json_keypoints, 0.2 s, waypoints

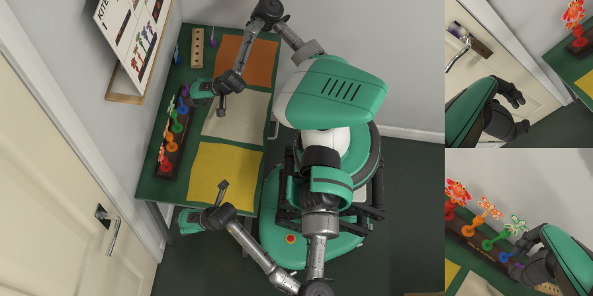R 498 -101 985, 8 -15 -98, 99 -6 9, 18, tips 15 30 124, 24 63 125, 6 63 125, -10 40 66, -21 39 60. L 457 319 933, 0 0 -100, -100 6 0, 26, tips 15 -26 124, 24 -67 126, 7 -67 125, -10 -41 66, -21 -39 60. Base. Camera 278 706 2293, 8 -44 -89, -99 -14 -2
{"right": {"points": [487.9, -82.9, 1102.9, 479.1, -100.0, 982.9, 516.9, -102.2, 986.5], "thumb": [15.2, 30.2, 124.5], "index": [23.5, 63.4, 125.0], "middle": [6.4, 63.2, 124.8], "ring": [-9.7, 40.3, 65.7], "little": [-21.3, 39.2, 59.5]}, "left": {"points": [456.9, 319.0, 1052.8, 434.2, 320.9, 932.7, 480.5, 318.0, 932.9], "thumb": [14.9, -25.9, 124.1], "index": [23.5, -67.2, 125.6], "middle": [7.0, -67.4, 124.8], "ring": [-9.7, -40.6, 65.6], "little": [-21.0, -38.8, 59.8]}, "base": [0.0, 0.0, 0.000]}

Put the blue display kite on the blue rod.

{"right": {"points": [490.7, -127.0, 1097.1, 483.6, -141.3, 976.6, 522.0, -143.3, 980.8], "thumb": [15.4, 30.3, 124.6], "index": [23.3, 63.7, 124.9], "middle": [6.5, 64.0, 124.7], "ring": [-9.8, 40.6, 65.6], "little": [-21.4, 39.2, 59.0]}, "left": {"points": [457.1, 319.1, 1053.0, 434.4, 321.0, 932.9, 480.6, 318.1, 933.1], "thumb": [15.3, -25.4, 124.3], "index": [24.3, -67.0, 125.6], "middle": [7.3, -67.2, 124.8], "ring": [-9.7, -40.7, 65.5], "little": [-20.8, -38.7, 59.9]}}
